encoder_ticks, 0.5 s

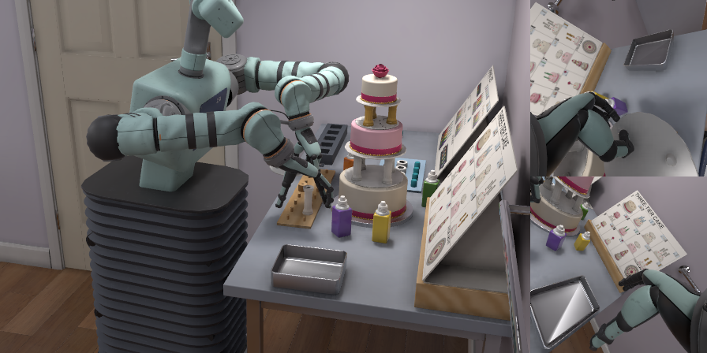R joints 34 105 -12 109 124 -66 18, 493 -378 206, 0 -1 -100, 90 43 0, 81, tips 13 -10 103, 18 89 104, 3 90 105. L joints 102 27 -67 108 108 -111 112, 411 -81 145, -23 12 -97, -88 41 25, 10, tips 15 -23 90, 15 -54 92, 6 -38 53. Torso joints 173. Base. Camera 838 -1638 813, -30 87 -39, 95 32 0
2434,3243,1911,3293,3460,1300,2255,81,13,-10,103,18,89,104,3,90,105,3211,2355,1287,3276,3275,790,3321,10,15,-23,90,15,-54,92,6,-38,53,173,0,0,2048

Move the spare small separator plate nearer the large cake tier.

2435,3243,1912,3294,3460,1299,2257,81,13,-10,103,18,89,104,3,90,105,3251,2141,1244,2976,3192,836,3335,0,15,-28,88,16,-48,90,6,-38,53,173,0,0,2048
